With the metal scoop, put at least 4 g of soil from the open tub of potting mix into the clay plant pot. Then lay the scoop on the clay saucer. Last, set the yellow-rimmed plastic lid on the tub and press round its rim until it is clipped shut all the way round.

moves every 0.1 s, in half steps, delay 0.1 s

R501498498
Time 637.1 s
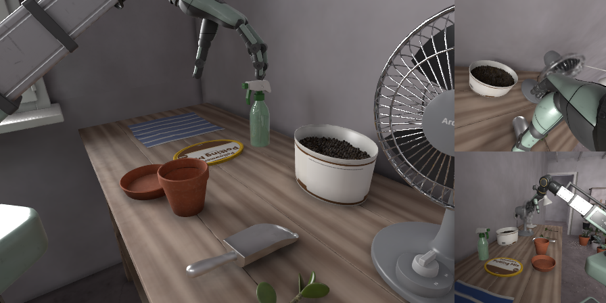C524 R502517386500600500597500475096t515488623i521606624m504606625r487607622e456480378

R498508489499504502500t500503501i500497501m500496500r500496500
R496522475496512502500t500507501i500493501m500493500r500493500
R493544452492524507500t500510501i500490501m500490500r500490500
R490566433488534509500t500511500i500490500m500490500r500490500
R489582417484542511500t500510500i500490500m500489500r500490500
R488590412483546513500t500510500i500490500m500489500r500490500
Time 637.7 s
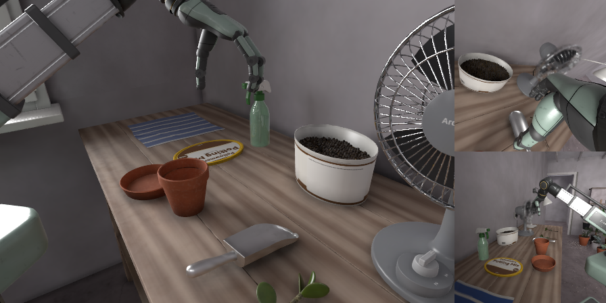C524 R501525378496600496593502463078t515500624i521593626m504594625r488594622e457488376

R488592409482548514500t500510500i500490500m500489500r500489500
R487592406482548514500t500511500i500490500m500489500r500489500
R486592408482548514500t500511500i500490500m500490500r500489500
R488592409482548511500t500506500i500497500m500499500r500495500
R489592414484544511500t501519497i500489499m500495499r500497500
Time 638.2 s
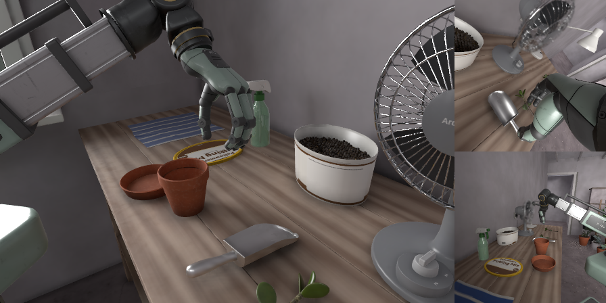C524 R498542362485598488577504437048t515515624i521578626m504578625r488579622e461500372

R489592420484542511500t500499500i500498500m500497500
R489592430486534509500t500498500i500499500m500499500
R493592442488528509500i500503500m500500501r500499500
R494592461492520504500
R498592476m500499500
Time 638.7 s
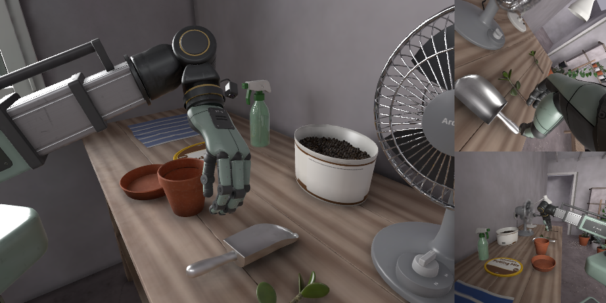C524 R495561346474595484557501418040t515520624i521574625m504576625r488576622e467517367

R498582489
R501568496
R501544498500500500500
R501524498
hold
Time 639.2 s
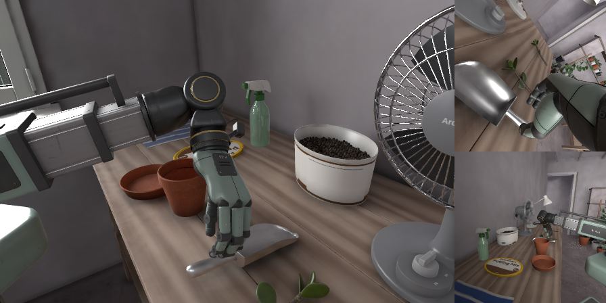C524 R495576343473595483552500415040t515519624i521575625m504575625r488575622e468530365

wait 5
R501498498
hold
hold
R496518492
R491538488
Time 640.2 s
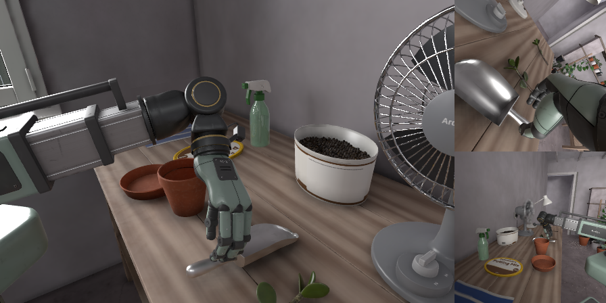C524 R495577343473595483552500415040t515519624i521575625m504575625r488575622e468531365

R491554488
R496558492
R500550497
R501540498
R501524498
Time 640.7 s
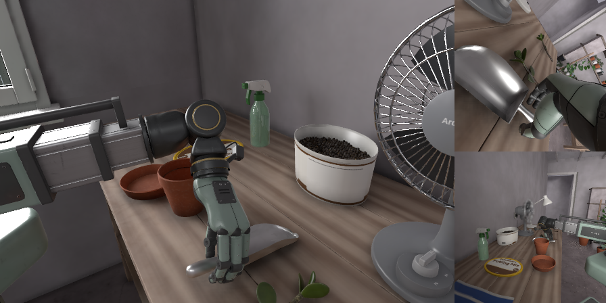C524 R494588342473595483552500415040t515519624i521575625m504575625r488575622e466539364

hold
hold
hold
R503494502t500503501i501498501m500496500r500496500
R508486503t500504501i501497501m500495500r500495500
R512480507t500505500i501496500m500495500r500495500
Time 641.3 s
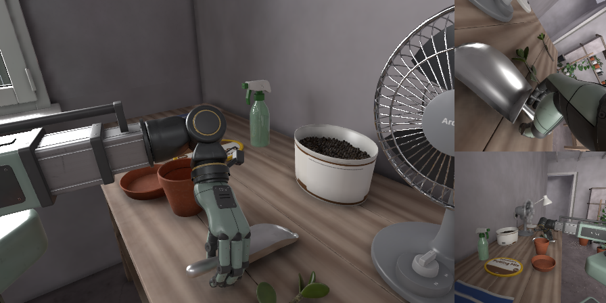C524 R494589342473595483552499415037t515521625i521573625m504573625r488573622e466541364

R514480505t500506500i500494500m500495500r500495500
R511486506t500506500i500494500m500495500r500495500
R506492502i500495500m500495500r500495500
Rt500505500i500494500m500495500r500495500
Rt500505500i500494500m500495500r500495500
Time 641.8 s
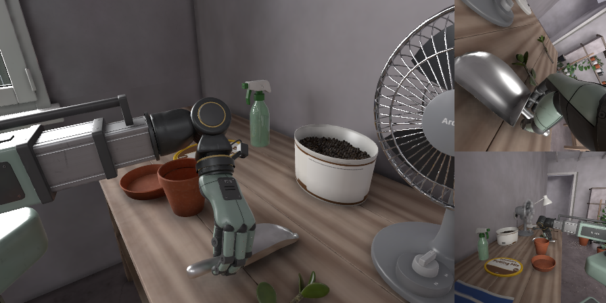C524 R496586343473595483552500415020t515529625i521564626m504564625r488564622e469538365

Rt500506500i500494500m500495500r500495500
Rt500506500i500494500m500495500r500495500
Rt500503499i500498499m500499499r500494500
Rt500509497i500496498m500498499
Rt501517494i499493497m500497498r500498499
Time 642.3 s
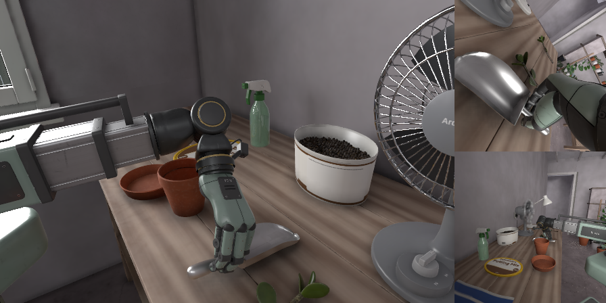C524 R496586343473595483552500415013t515531625i521559626m504560625r488557622e469538365

Rt501520493i499490497m500496498r500497499
Ri499489496m500495498
Ri500488496
hold
Rr501497499
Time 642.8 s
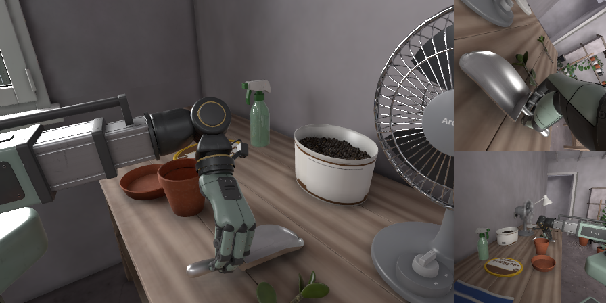C524 R496586343473595483552500415011t516534624i521560626m504560625r487556622e469538365

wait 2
R501496498
R501490498e500490500
R501476498e500478500
R500462497e500464500
R500448497e500450500
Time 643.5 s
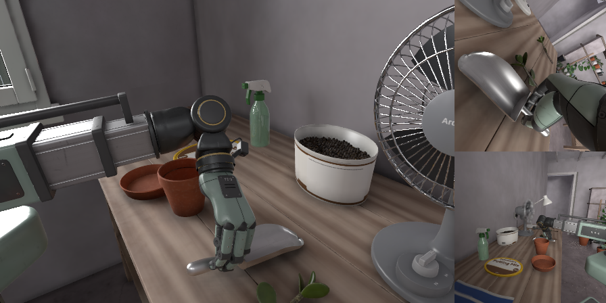C524 R496585343473595483552500415011t516534624i522560626m504559625r488556622e469537365

R501434498e500436500
R501430498e500432500
R500430500e500432500
R500436500e500438500
R500442500e500444500
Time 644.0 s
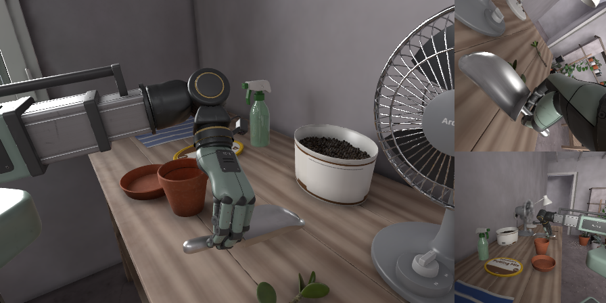C524 R496573343473595483552500415011t516534624i522560626m504559625r488556622e469525365

R501448498e500448500
R501446498t499518494e500446500
R500442497e500444500
R500444497e500444500
R500440497e500442500
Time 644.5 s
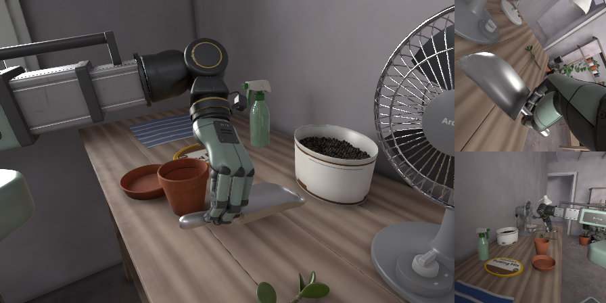C524 R496561343473595483552500415011t516533625i522560626m504559625r488556622e469514365

R501440498e500442500
R501444498e500446500
R501450498e500452500
R501454498e502454501
R501450498e500450500
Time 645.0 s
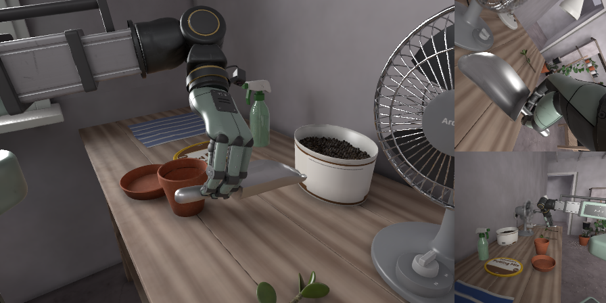C524 R496549343473595483552500415011t516533625i522560626m504559625r488556622e469501365

R501446498e500446500
R501444498e500444500
R500448497e500448500
R500458497e500458500
R500474497
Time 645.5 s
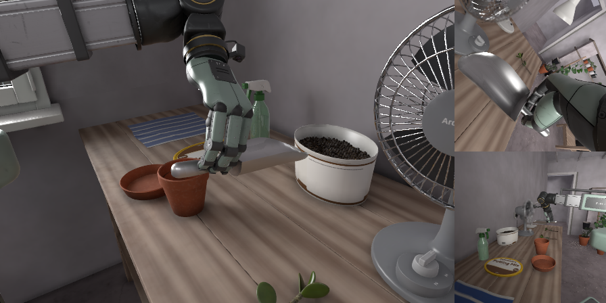C524 R496540343473595483552500415011t516533625i522560626m504559625r488556622e469493365

hold
R501494498t498518494r500496498
hold
hold
hold
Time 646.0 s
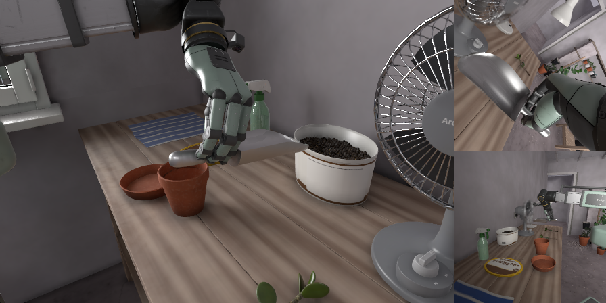C524 R496537343473595483552500415011t516533625i522559626m504559625r487556622e469490365

R512484504496492502500
R527472507491482506500
R554456515484466511500
R576446521482454514500
R595440530480446517500
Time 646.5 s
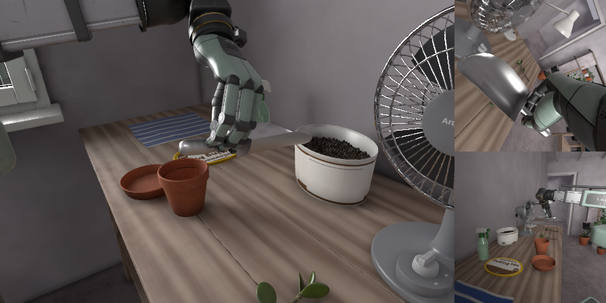C524 R501533344471592475561498421011t516533625i522559626m504559625r487556621e471488367

R603440536479444519500
R610440544477442521500
R612440550477442518500
R614440557475442517500
R614440562475442514500
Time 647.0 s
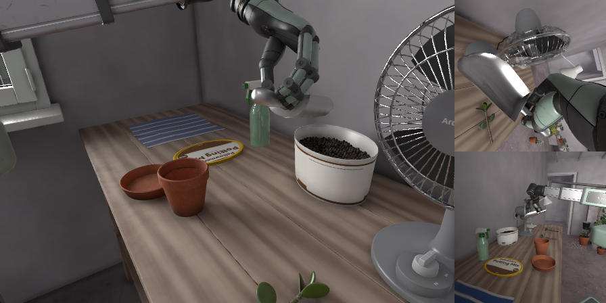C524 R522521352474583450587498451011t516533625i522559626m504559625r487556621e485481377

R612440570473442513500
R612442578473440510500
R610442586472442507500
R609444591472442504500
R606444598472442504500
